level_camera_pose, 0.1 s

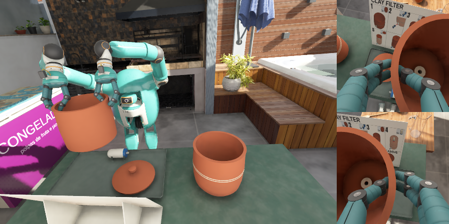R -464 240 597, 6 85 -53, -99 -1 -13, 2, tips 0 -9 146, 12 9 146, -12 9 147. L -267 245 624, 6 84 -54, -99 -1 -13, 2, tips 0 11 145, 12 -7 146, -12 -9 146. Base. Camera 639, -4 44 90, 100 8 0
R384560399506585447401499487002t500500500i500500500m500500500 L433561406506584446401499487002t500500500i500500500m500500500 B500500500

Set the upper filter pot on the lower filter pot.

R384559400507585447401499487000t500525486i500482491m500480490 L434560406506584446401499487000t500479489i500518491m500518492
